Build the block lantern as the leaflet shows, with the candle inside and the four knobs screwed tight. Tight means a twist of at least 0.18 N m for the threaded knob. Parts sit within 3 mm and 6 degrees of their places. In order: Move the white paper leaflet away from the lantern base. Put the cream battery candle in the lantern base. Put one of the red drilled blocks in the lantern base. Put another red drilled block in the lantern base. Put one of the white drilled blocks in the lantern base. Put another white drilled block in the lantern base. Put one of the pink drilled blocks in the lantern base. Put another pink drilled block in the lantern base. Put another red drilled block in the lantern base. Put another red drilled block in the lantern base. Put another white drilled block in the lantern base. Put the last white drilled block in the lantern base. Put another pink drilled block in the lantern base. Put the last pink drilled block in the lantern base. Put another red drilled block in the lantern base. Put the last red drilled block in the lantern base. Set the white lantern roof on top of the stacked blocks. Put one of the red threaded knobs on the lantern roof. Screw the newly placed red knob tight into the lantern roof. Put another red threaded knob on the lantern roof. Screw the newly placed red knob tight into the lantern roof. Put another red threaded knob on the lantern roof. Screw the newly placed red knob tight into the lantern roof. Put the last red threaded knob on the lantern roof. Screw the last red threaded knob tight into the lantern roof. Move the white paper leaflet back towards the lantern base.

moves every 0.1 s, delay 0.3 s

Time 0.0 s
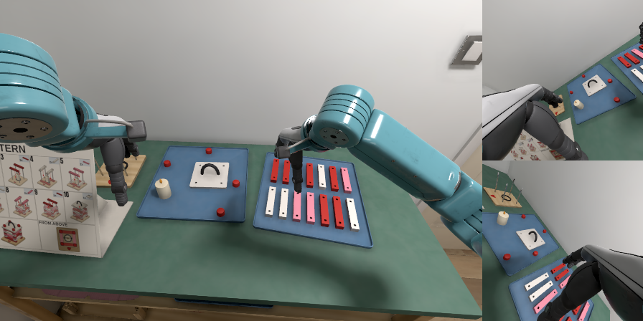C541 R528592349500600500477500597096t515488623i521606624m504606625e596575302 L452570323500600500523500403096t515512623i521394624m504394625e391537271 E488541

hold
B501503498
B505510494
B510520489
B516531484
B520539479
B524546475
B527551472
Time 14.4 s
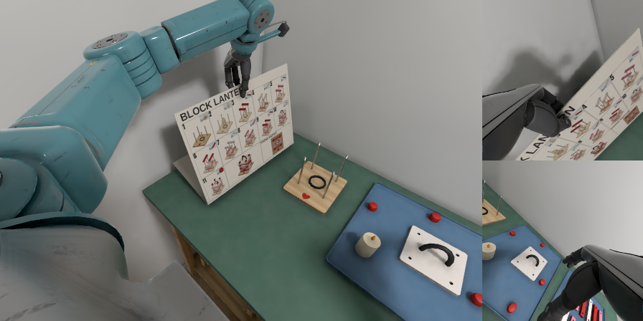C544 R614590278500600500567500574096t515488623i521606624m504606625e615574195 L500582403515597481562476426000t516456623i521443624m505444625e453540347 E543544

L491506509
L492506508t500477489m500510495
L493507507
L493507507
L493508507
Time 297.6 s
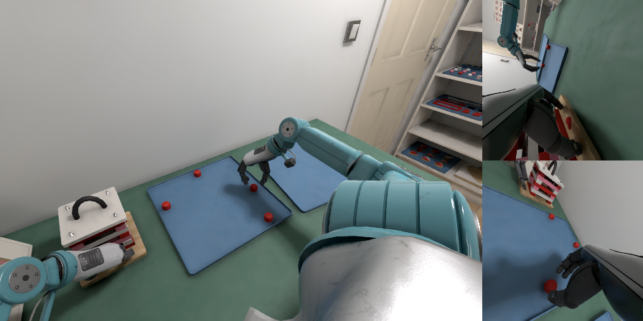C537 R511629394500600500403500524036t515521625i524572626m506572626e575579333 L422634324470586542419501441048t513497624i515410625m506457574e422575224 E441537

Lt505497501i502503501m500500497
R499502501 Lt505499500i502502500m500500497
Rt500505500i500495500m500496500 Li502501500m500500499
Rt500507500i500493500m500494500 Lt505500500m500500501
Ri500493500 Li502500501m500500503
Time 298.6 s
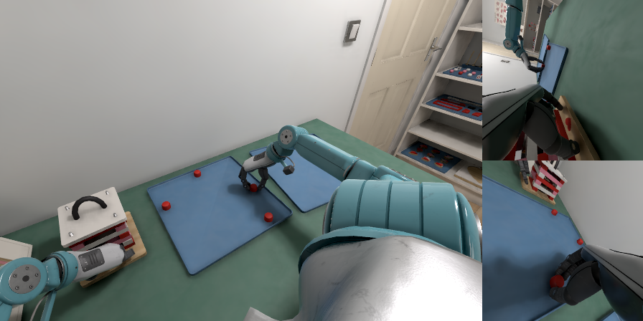C537 R511634394500600500403500524023t515528625i524565626m506566626e574581332 L423634324471586542419502441045t511494624i514412625m506457570e423575224 E441537

Ri499494499 Lm500500501
Rt501507498m500498499
Ri499495499
hold
hold
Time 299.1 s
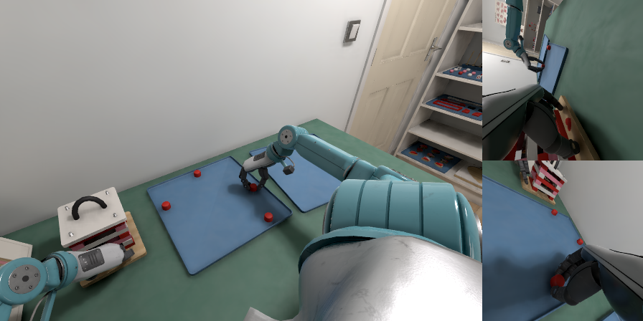C537 R511634394500600500403500524019t515530624i524564625m506564625e574581332 L423634324471586542419502441045t511494624i514412625m506457572e423575224 E441537

R499488501
R498475499500499500500
R489469492500496500500
R479468483500494500500
R470470475500491500500
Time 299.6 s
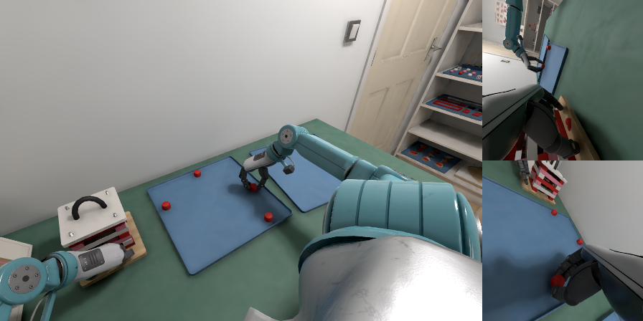C537 R511632394500600500403500524019t515530624i524564626m506564624e574581332 L423634324471586542419502441045t511494624i514412626m506457573e423575224 E441537

R466473470499489500500
R463475468499489500500t501509498i499494498m500497499e495487512
R463475468499489500500t502510498i499493498e494484514
R463475468499488500500m500496499
R462475469499488501500
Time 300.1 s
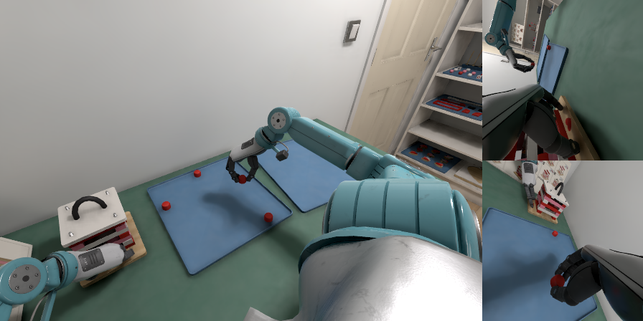C537 R500616383500600501401500511019t515530624i524564626m506564624e575576335 L423634324471586542419502441045t511494624i514412626m506457573e423575224 E441537

R462477470500487501500
R462480472500487501500
R468484477499488501500e479475518
R474488483499489500500e476497512
R476491486499490501500e473516507
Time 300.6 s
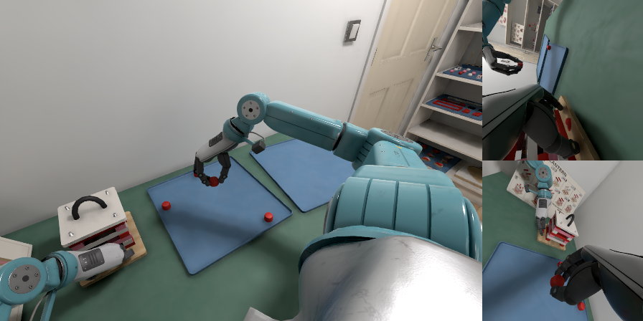C537 R481602366500600501401500489018t516530624i524563626m506563624e569564344 L423634324471586542419502441045t511494624i514412626m506457573e422575224 E441537

R473492486499489501500t500506499i499496499m500499500e468524505
R466491481499485501500
R457489477500480500500
R451489475500476500500
R449491476500474500500t501506498
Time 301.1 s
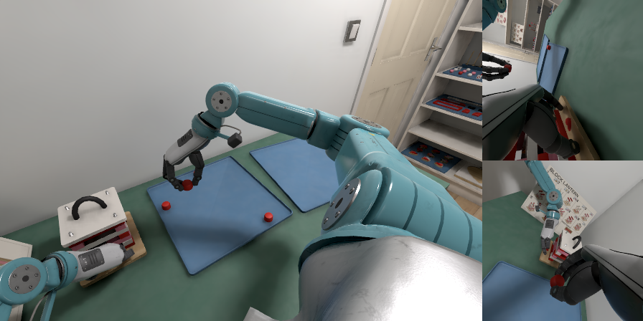C537 R466595355500600500405500469019t516530624i524564626m506563625e555564350 L423634324471586542419502441045t511494624i514412626m506457573e422575224 E441537

R449494477500472500500
R449495478500471501500
R448496479500471501500t501508498i499495499m500498499
R449498479501471500500t501510497i499494498m500497498
R452500480501473500500i499493498m500496498
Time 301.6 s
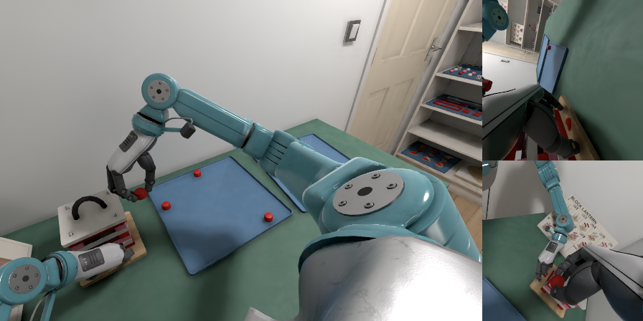C537 R442590342500600500427500431019t515529624i524564626m506564625e520572350 L423634324471586542419502441045t511494624i514412626m506457573e422575224 E441537

R456502482500476501500t501511497i499492498
R465509486500482501500
R474519490501488500500
R484525495501494500500
R490525497
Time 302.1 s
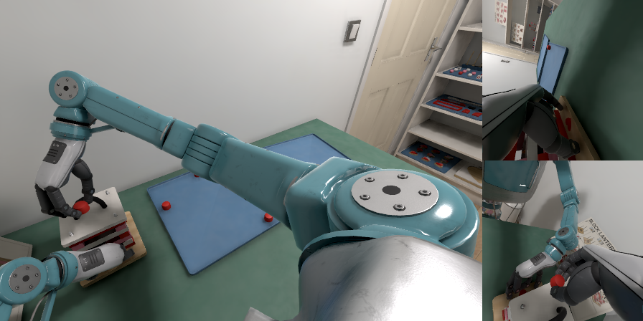C537 R417589330500600499470499404018t515530624i524563626m506563624e485560336 L423634324471586542419502441045t511494624i514412626m506457573e423575224 E441537

R495517499
R498508501t502507499i499495499m500498500
hold
hold
hold
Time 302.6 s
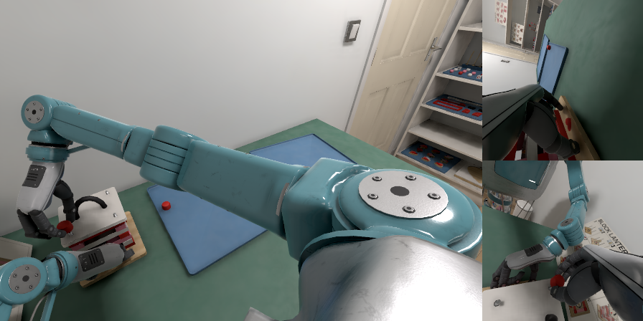C537 R409598326500600500482500402018t515530624i524563626m507563624e474556327 L423634324471586542419502441045t511494624i514412626m506457573e423575224 E441537

Rt500505498i499495498
Rt500504499i500496498m500499499
hold
Rt501506499
Rt501509498i499495499m499498499
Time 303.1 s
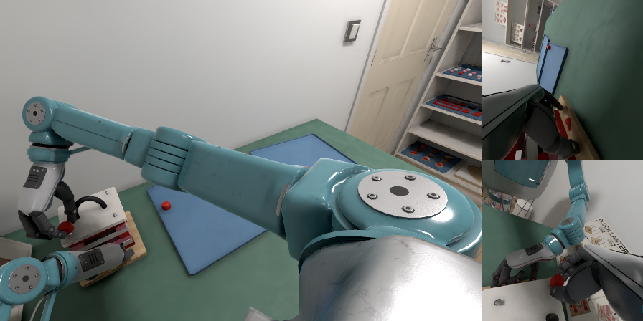C537 R409599326500600500482500402019t516529624i524564626m507563625e475557327 L423634324471586542419502441045t511494624i514412626m506457573e423575224 E441537

hold
R498504502
R497508503
R497510502
R498510501
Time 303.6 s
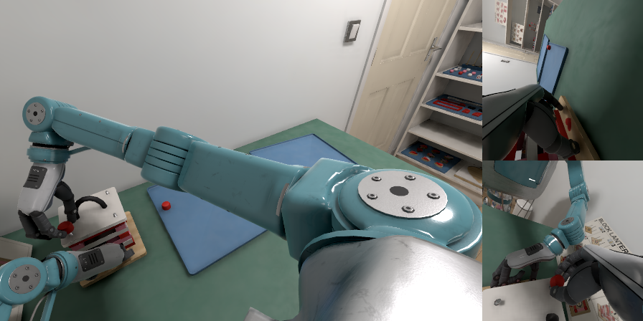C537 R409599326500600500481500402019t516529624i525563625m506563624e475557327 L423634324471586542419502441045t511494624i514412626m506457573e423575224 E441537

R499507501500505499500
R499505502500513499500
R499502501499518500500
R499501501499520500500t502510498i499494499m500498500
R499501501500528500500t502511497i499494498
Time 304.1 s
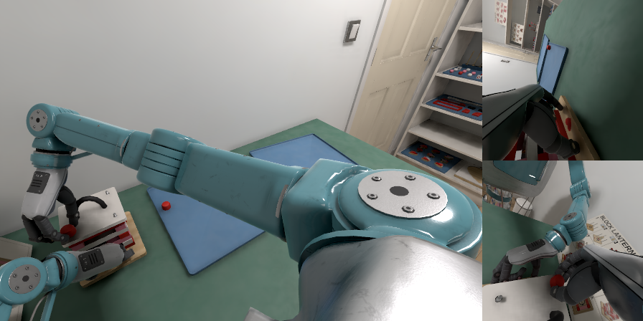C537 R408603326500600500479501402018t515529624i524563625m506562624e474557326 L423634324471586542419502441045t511494624i514412626m506457573e423575224 E441537

R499502502500539500500e537528520
R500502502500546501500t502507499i499496499m501500500
R500502501499548500500
R499501501499548500500t502507498i499495498m500499499
R499502501500548500500t502507498i499495499
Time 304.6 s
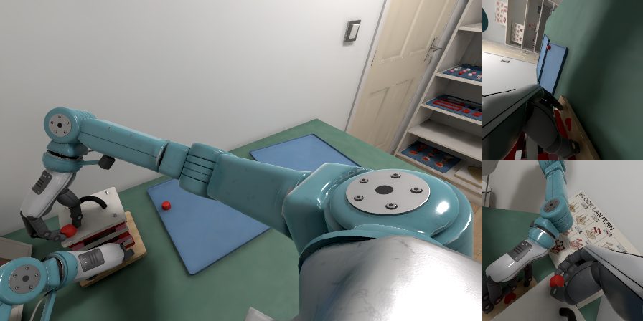C537 R408603327501600501436501423018t515530624i525563625m506562624e488570335 L423634324471586542419502441045t511494624i514412626m506457573e422575224 E441537

R499502501500549500500t502505499i499496499m500499500
R499501501499549500500t502507498
R499501501500549500500t502510498i499495499m500498500
R499502501500549500500t502509498m500499500
R499501501500549500500t502508498
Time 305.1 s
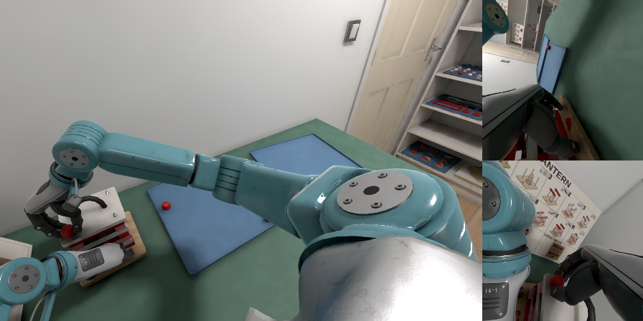C537 R409603327501600501400501491018t515529624i525563625m506562624e499579338 L423634324471586542419502441045t511494624i514412626m506457573e422575224 E441537

R499501501500548500500t502507499i499497499
R499501501501534499500t502505499m500501500
R499501501501516499500t502505499i499498499
R499502501500504499500t502504499m500501500
Lt505500500
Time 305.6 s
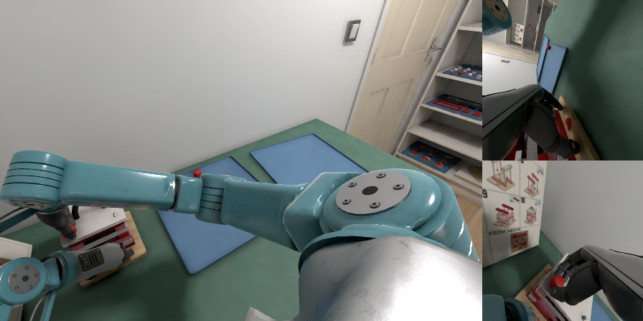C537 R409603327499600499437500577018t515529625i524562626m506562625e490582328 L423634324471586542419502441045t511494624i514412626m506457573e422575224 E441537

Rt502505499
R499501502 Lm500500499
Lt505501500
R499501500t501502500i500499500
R498501499t500499500i500501500
R498501499500484500500i500501500m500501500 Lm500500501
R498501500499462500500t500498500i500502500m500502500
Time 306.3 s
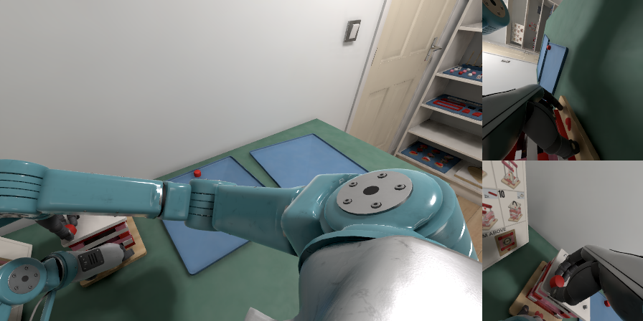C537 R409603327500600500448500585020t514529625i524563625m506563625e487582326 L423634324471586542419502441045t511494624i514412625m506457572e423575224 E441537

R500501501499449500500t500497500i500502500m500503500
R500501501499446500500t500497500i500503500m500503500e528493526
R500501500499445500500
R499500502499445500500i500502500
R499500502499445501500t501500500
